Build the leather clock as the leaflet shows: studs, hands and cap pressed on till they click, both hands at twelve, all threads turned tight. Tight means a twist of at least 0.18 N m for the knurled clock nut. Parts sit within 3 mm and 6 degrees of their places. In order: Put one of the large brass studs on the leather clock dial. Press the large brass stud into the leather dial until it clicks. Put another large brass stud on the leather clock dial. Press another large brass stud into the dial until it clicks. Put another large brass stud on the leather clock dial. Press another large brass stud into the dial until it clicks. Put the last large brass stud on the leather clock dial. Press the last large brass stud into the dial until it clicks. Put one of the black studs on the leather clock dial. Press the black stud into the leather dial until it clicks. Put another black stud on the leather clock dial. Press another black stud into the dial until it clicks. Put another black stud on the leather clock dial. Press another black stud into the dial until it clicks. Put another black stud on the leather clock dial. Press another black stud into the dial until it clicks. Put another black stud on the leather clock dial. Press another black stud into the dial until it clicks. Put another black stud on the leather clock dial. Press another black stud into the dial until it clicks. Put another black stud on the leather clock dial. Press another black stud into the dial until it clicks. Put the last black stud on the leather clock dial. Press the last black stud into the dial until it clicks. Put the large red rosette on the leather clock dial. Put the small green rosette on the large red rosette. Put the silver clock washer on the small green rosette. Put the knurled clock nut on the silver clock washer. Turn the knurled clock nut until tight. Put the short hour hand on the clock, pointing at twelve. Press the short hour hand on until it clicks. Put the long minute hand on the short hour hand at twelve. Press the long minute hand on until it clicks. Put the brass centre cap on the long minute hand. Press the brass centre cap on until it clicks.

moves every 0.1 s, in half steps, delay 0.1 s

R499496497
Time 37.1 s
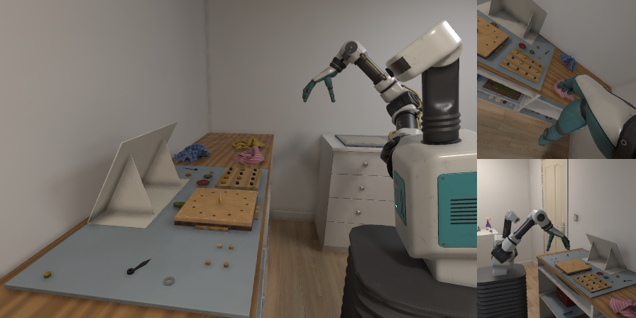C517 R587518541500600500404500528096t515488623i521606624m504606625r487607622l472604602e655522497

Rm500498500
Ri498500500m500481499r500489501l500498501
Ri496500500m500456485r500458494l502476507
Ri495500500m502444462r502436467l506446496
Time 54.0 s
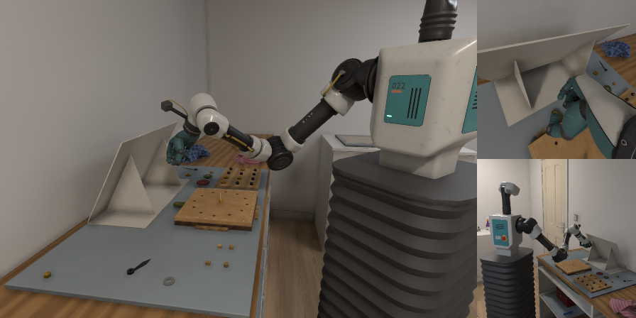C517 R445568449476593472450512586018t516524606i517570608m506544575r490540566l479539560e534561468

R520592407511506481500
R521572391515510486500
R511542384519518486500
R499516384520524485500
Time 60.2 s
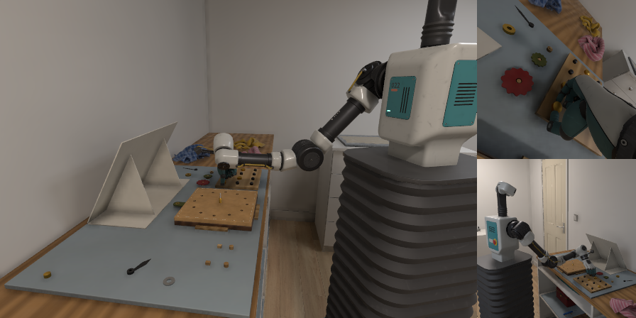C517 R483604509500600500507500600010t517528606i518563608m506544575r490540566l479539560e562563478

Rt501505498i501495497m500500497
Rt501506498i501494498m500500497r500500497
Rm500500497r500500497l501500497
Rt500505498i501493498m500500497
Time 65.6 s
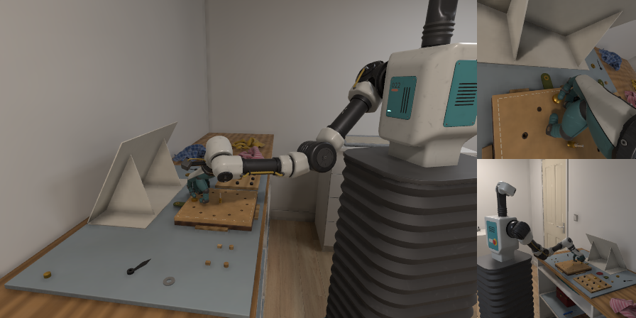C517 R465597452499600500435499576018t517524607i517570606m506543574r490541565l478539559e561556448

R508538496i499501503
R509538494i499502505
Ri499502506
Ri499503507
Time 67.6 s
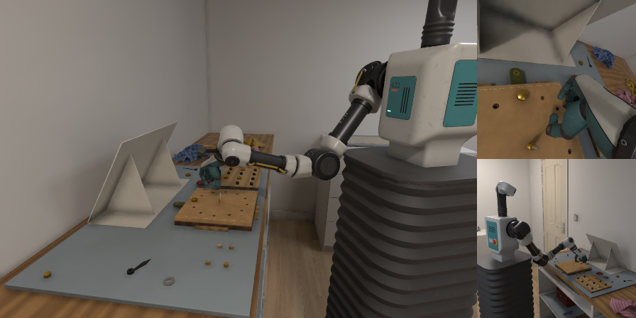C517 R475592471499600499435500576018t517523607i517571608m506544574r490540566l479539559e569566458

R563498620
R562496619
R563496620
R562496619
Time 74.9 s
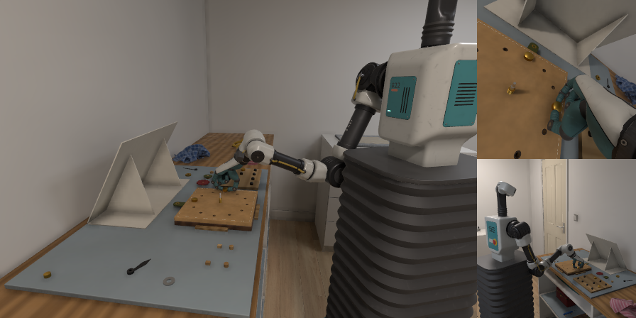C517 R487599476500600500405500532008t517530607i518562608m506545563r490542556l478542551e586576470

R501504498t500499500i500501500r500499500
Rt500496500i500503500r500499500
R501498498t499494501i499505500
R503496499t499493500i499507500m500499505r500499504l500498504
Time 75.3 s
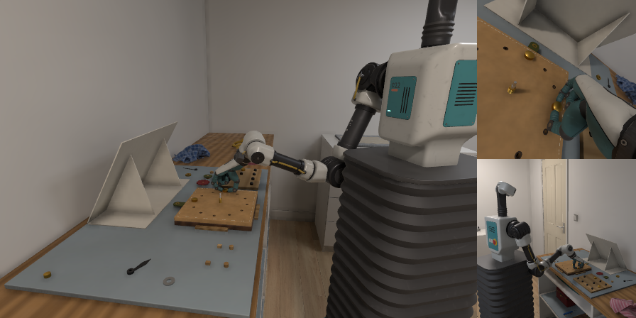C517 R487600476500600500405500532010t517529607i518564608m506545563r490542556l478542551e586576470

R507484497t499497500m500500506l500499503
R512472496t500499499m500500506r500499507l501498506
R523474491i500500499m500500506l501499502
R534490489m500499505r500500504l500500502
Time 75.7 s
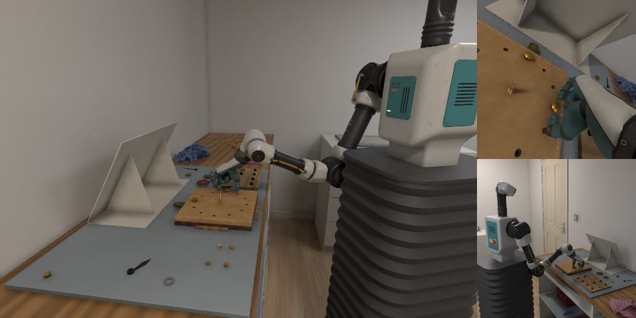C517 R488597476499600500405499532019t516523607i517571608m506544569r490541560l478540554e586576470

R530504491t500501500l500500502
R521514495m500500502r500500502
R509520497
R507526497i500500501l500500502
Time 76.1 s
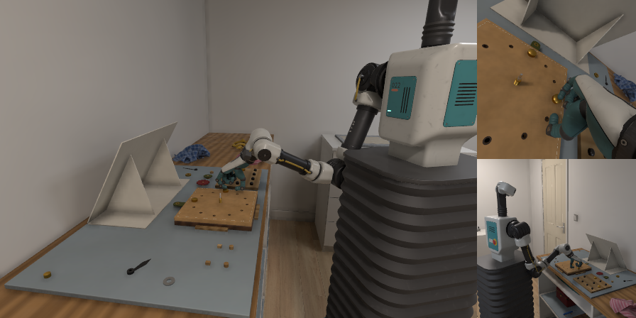C517 R492597474499600500405499532018t517523606i517570607m506543573r490541564l478540557e590578468

R507534497
R508538496i499500504
R508538496l501499501
Ri499501506
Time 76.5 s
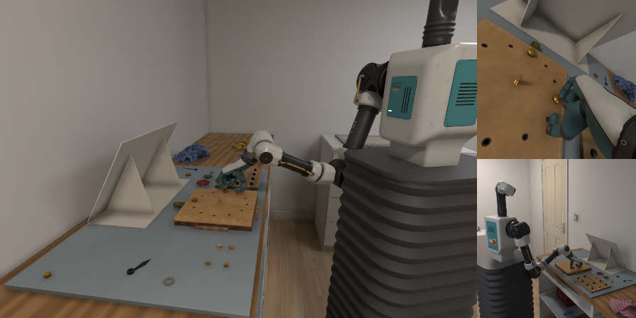C517 R492598475496600500406496533017t517524606i518569603m506544574r490540565l478540559e592578468

Ri499501507
Ri499502508
hold
R509532494i498503509
R509526494i498503509
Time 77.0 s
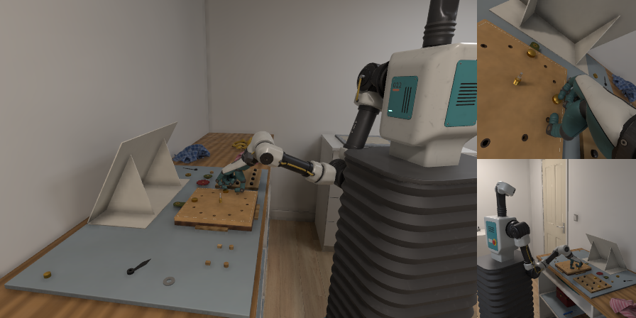C517 R492598475495600500406495533017t517524606i517569604m506544574r491540566l479539560e592578468

R508520496i498504509
R508512496
R507504497500500490500
R504496498
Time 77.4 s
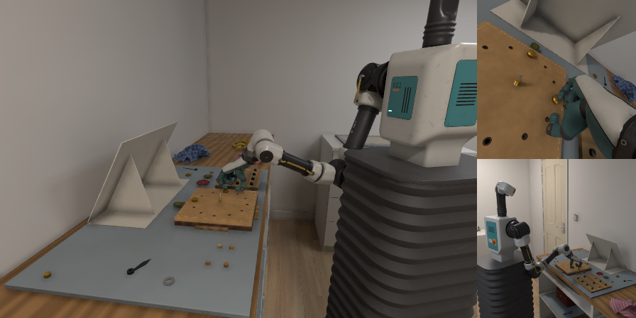C517 R492597474496600500406496533017t517524606i517569609m506544574r491540566l479539560e592578468

R502492508
R498488525i499503502
R493488556i499503500
R489492584i500501497
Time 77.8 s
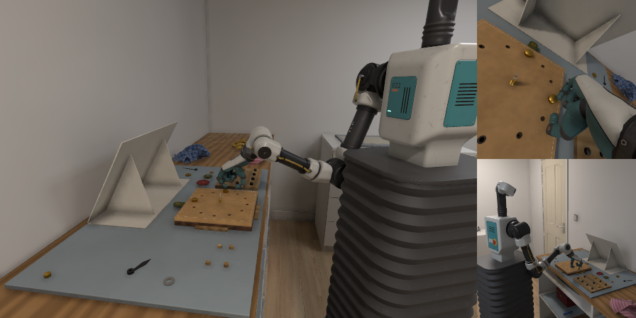C517 R492595477500600500405500533018t517524606i516572613m506544574r491540566l479539560e590578470

R485494608i501498495
R484496620
R482496623
R481496625i500499499
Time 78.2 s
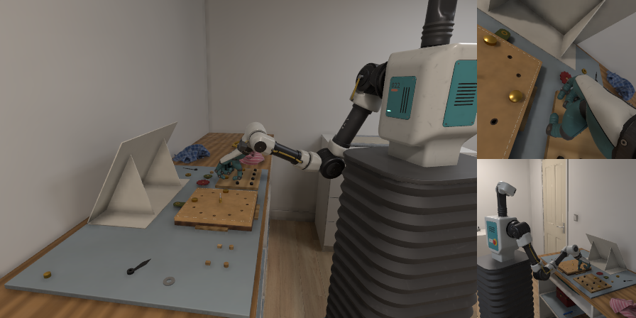C517 R489595499500600500405500532018t517524606i517571608m506544574r491540566l479539560e588575492

R482496616
R487496600
R492504569
R496516538
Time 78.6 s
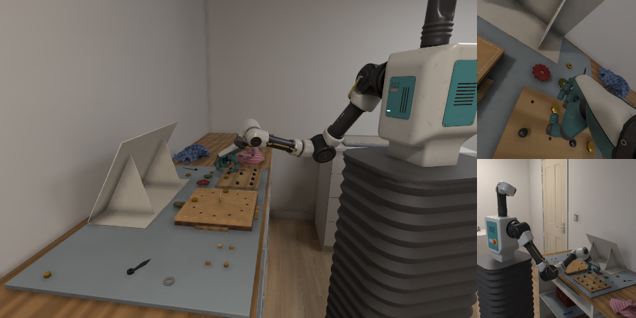C517 R486595521500600500405500533017t517524606i517570608m506544574r491540566l479539560e587566516

R498524513
R501520503
R501510498
hold
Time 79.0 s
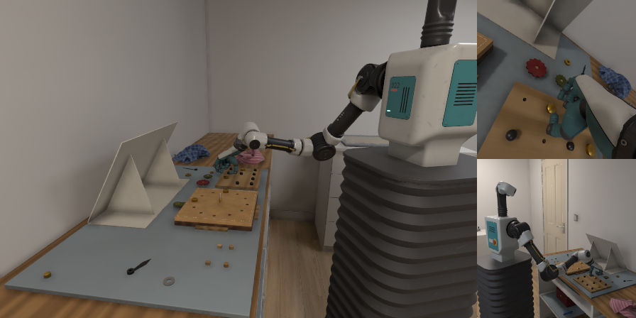C517 R485599524500600500405500533017t517524606i517570608m506544574r491540566l479539560e588565518

hold
hold
R501508496
R499520494t501504500i501495500
R499524494
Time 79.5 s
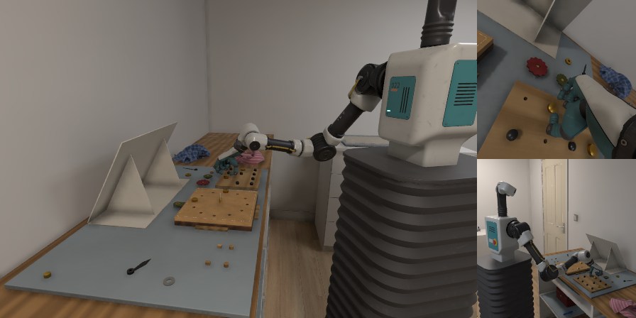C517 R485601524500600500405500533017t517524606i517570608m506544574r491540566l479539560e588565518

R501516498t501504500i501495500
R501508498i500495500
Rt500502500i500495500
Rt500502500i500495500
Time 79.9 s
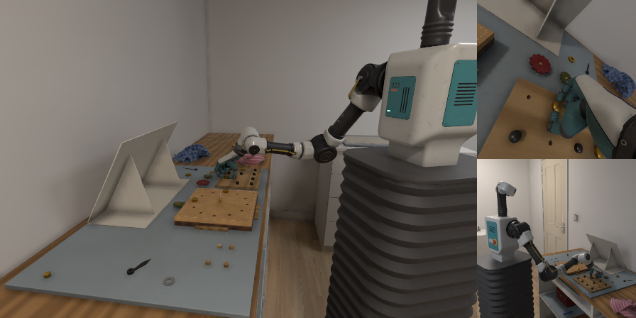C517 R485604524500600500405500533010t518529607i518564608m506544574r491540566l479539560e589567516

Rt500499499i500499499
Rt500502498i501498498m500500499r500500499l500501498
Rt500504497i501495497m500500497r500500497l500500497
Rt500505498l501500497
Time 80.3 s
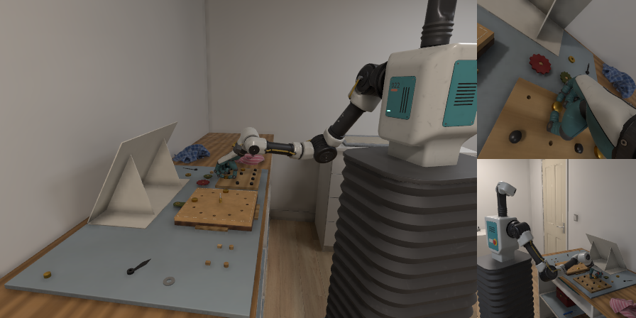C517 R485604524500600500405500533009t517529606i518563607m506544574r491540565l479539559e588567516

Rt501505499i501494499m500500497r500500497l501500497
Rt500504499m500500497r499500497
Ri501493498m500500497l500500498
Rm500500497r500500497l500500498
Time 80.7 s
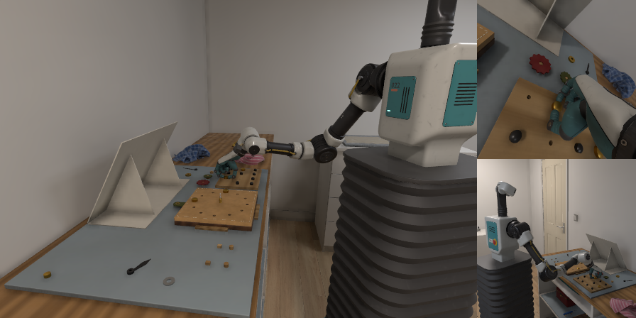C517 R485604524500600500405500533008t518530606i518563608m506544569r490540561l479539555e589567516

R501496498
R503492499m500500497r500501497l500501498
R503486499
R501480498
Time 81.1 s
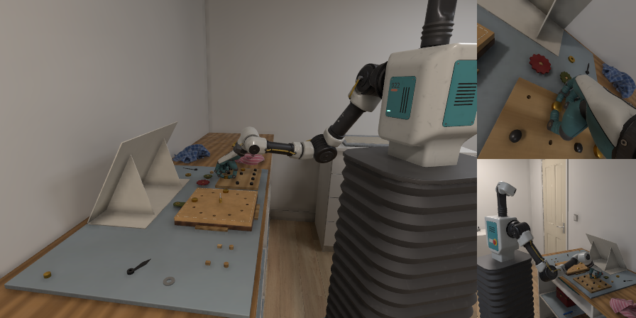C517 R485604524500600500405500533008t518530606i518563608m506544567r490540559l479539554e589566516

R501466496m500501497r500501498l500501498
R502446494500498500500
R507440476500488500500
R517452444500472500500r499502499l500501499
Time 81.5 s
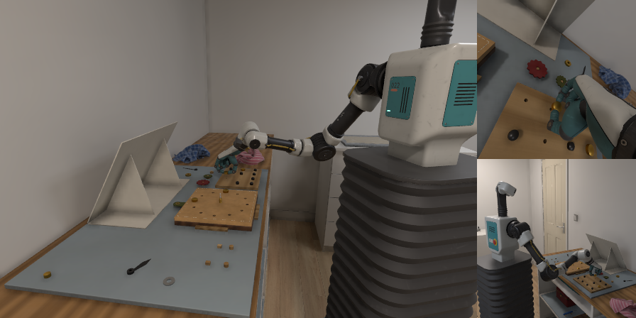C517 R485597523500600500405500532008t518530607i518563608m506545563r490541556l478541551e588565518

R528470413500456500500
R533484394500448500500
R533490387500444500500
R533494384500442500500
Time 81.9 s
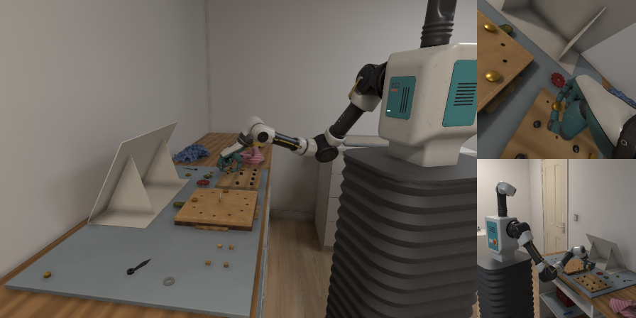C517 R490592506500600500400500503008t518530607i518563608m506545563r490543555l478542550e590566517

R533494384500442500500
R533494384498442499500
R533496384498442499500
R533496387500442500500
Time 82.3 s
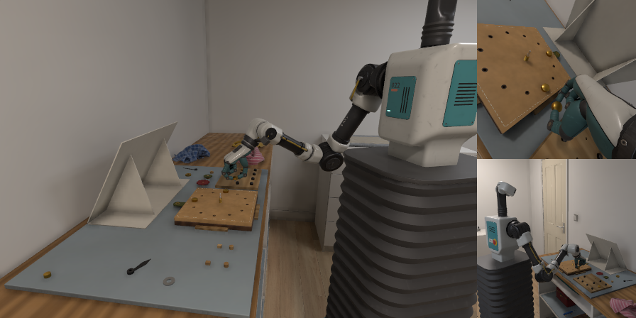C517 R496591484500600500407500464008t518530607i518563608m506545563r490543555l478542550e591572506

R533498387500444500500
R533496387500444500500
R529498397498448499500
R525496410498454499500
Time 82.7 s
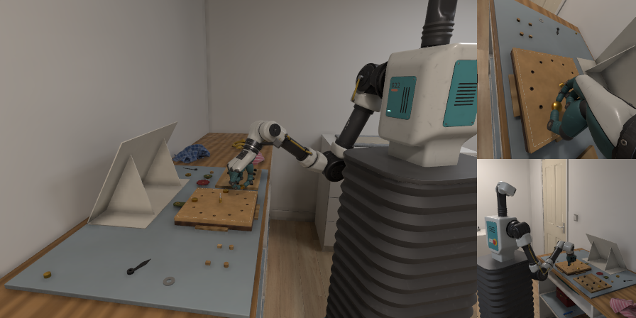C517 R503591462499600500427500432008t518530607i518563608m506545563r490543555l478542550e590577488

R519500433500466500500
R513506456500478500500
R510512475500488500500
R505512489
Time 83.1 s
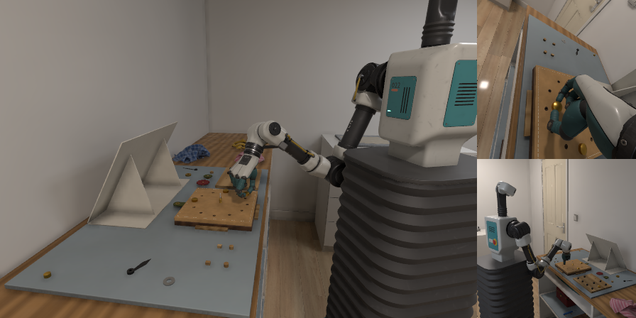C517 R506592450500600500443500418008t518530607i518563608m506545563r490543555l478542550e588577474

R502508497
R501504498
hold
hold
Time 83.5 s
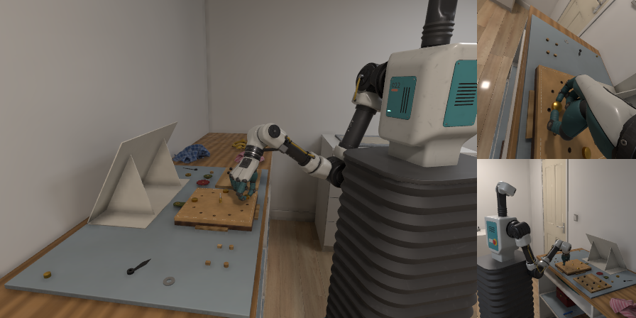C517 R506594449500600500444500417008t518530607i518563608m506545563r490543555l478542550e589578473

hold
R506508499
R507518500
R506520499
R503514499
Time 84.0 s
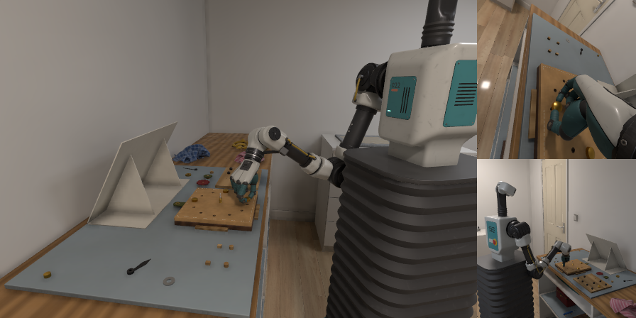C517 R507596449500600500444500417008t518530607i518563608m506545563r490543555l478542550e590578473

R501508498
hold
hold
hold
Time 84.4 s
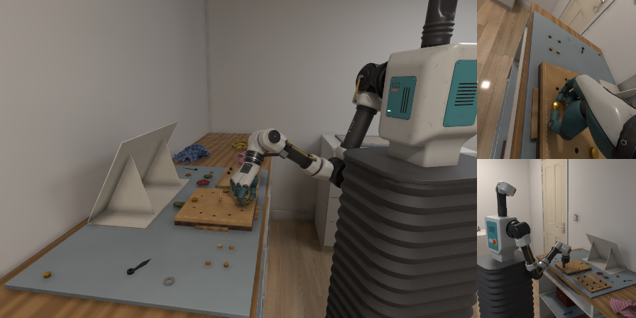C517 R507599450500600500444500417008t518530606i518563608m506545563r490543555l478542550e591578474

R501502498t500503498i501495497
R501506498t500501499i500498499
Rt500499500i500501500
Rt500496500i500503500
R501498498t500494501i500505500
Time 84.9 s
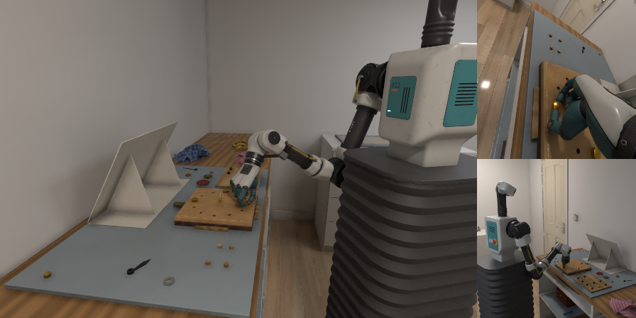C517 R507600450500600500444500417008t518530606i518563608m506545563r490543555l478542550e592578474

R501496498t499493500i499507500m500499505r500498504l501498504
R504484501t499497500i499505500m500498507l500499503
R505470506m500499509r500498507l501498506
R512474518m500500506r500500504l500499502
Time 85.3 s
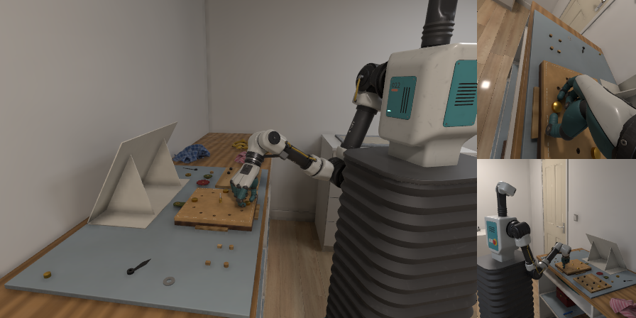C517 R507599450500600500444500417019t517523607i517570608m506543567r490541558l478540553e592578474

R518490527m500501504r500500503l501498503
R519506525r500500502l501499503
R512514515r500500502
R505520506m500500501r500500502
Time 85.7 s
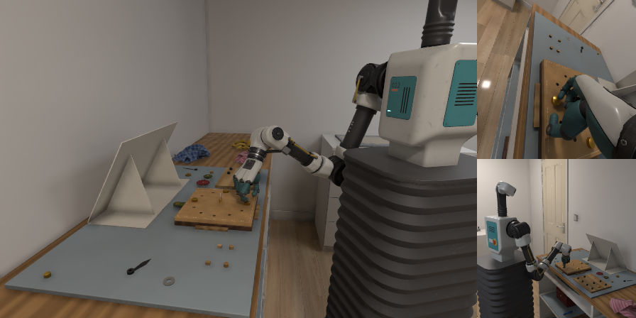C517 R509597454500600500444500417018t517524607i517570608m506544573r490541563l479538557e593579480

R503526502i500500501r500500502
R503534502l500501501
R503538502r500499501
R505538503i499503506
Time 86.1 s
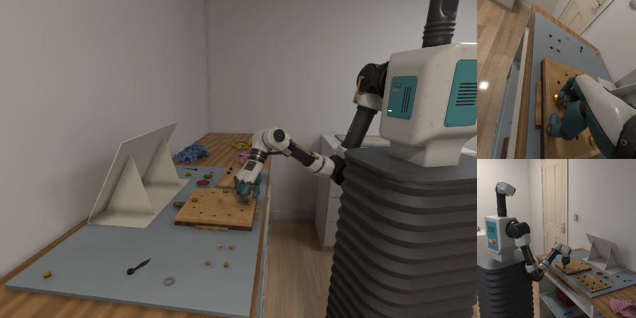C517 R510598454498600498444498417017t517524607i518568604m506544574r490541565l479538559e595579482

R507534504
Ri498504509
Ri498505509
Ri498506510
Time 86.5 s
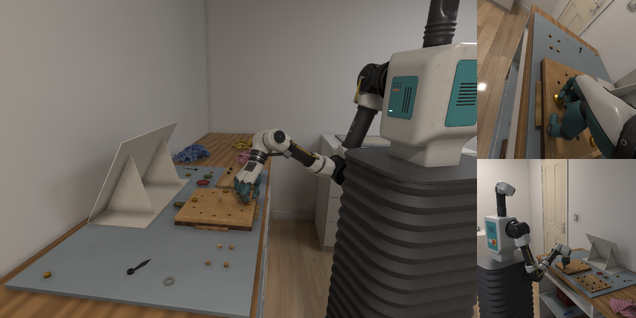C517 R509599454496600497444496417017t517524607i518568603m506544574r490540566l479539560e595579483

R507532504i498507510
R507526504i498507510
R505518503
R505510503
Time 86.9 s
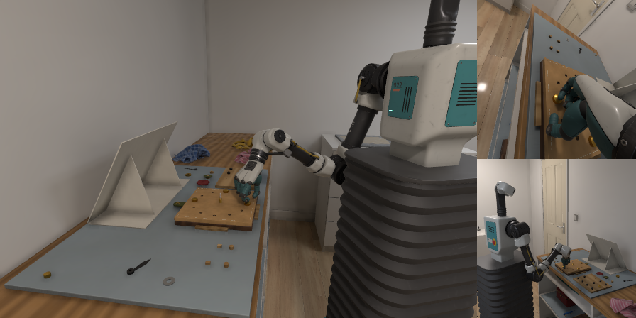C517 R510598454497600497444496417017t517524607i517568606m506544574r490540566l479539560e595579483

R503502502i498507507
R502494501
R499488509
R496486524
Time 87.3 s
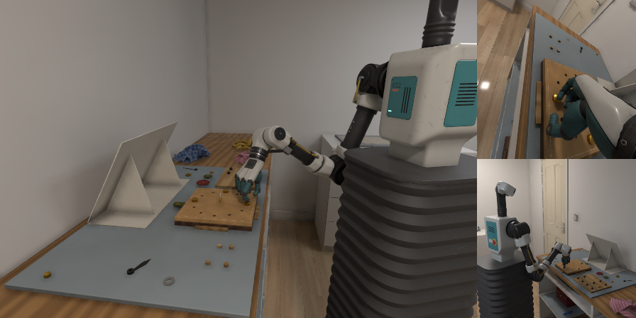C517 R510596455499600499444498417018t517524607i516571612m506544574r490540566l479539560e594579483

R493486556i499503500
R494490590i501498497
R494494619i501495495
R495498632
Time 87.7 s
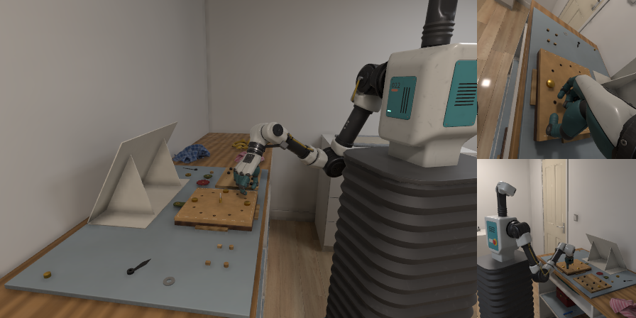C517 R509595465499600500444500417020t517524607i516575612m506544574r490540566l479539560e593576498

R494498636i501497497
R494498636
R493496635
R491496634
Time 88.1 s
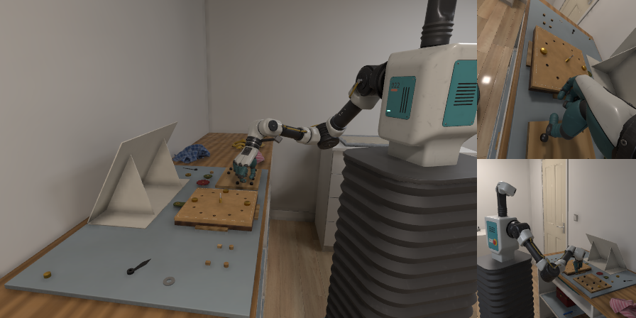C517 R508595495500600500444500417018t517524607i517570608m506544574r490540566l479539560e596556533

R490496636
R490498639
R492496637
R492496637
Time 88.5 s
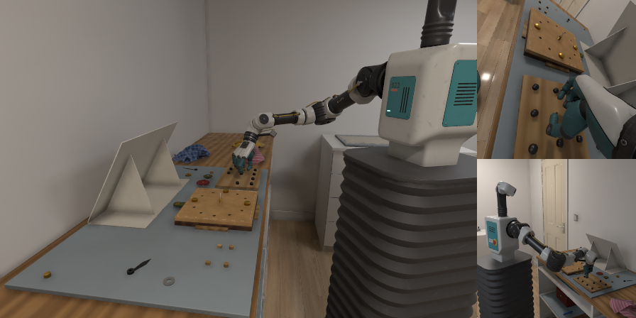C517 R506595522500600500444500417018t517524607i517570607m506544574r490540566l479539560e596533549

R494496626
R496498613
R498506581
R500520546
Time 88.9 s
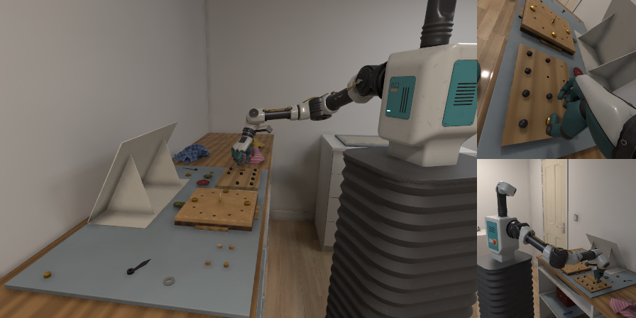C517 R505595545499600499444499417018t517524607i517570607m506544574r490540566l479539560e592528550

R502526516
R502520501
R501510498
hold
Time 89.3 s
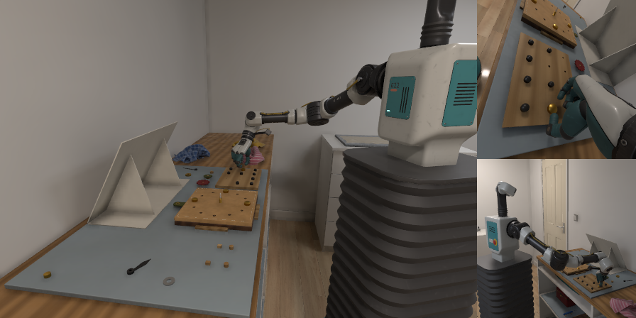C517 R504599551500600499444499417018t517524607i517570607m506544574r490540566l479539560e589533547

hold
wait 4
R504494498
hold
hold
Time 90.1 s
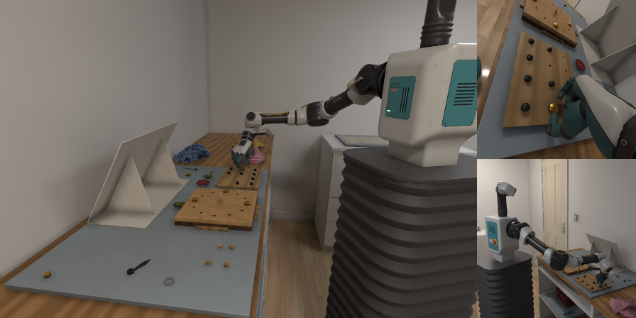C517 R504600551500600500444500417018t517524607i517570607m506544574r490540566l479539560e589534547

hold
R501508498
R498518499t500504500i500495500
R498522496
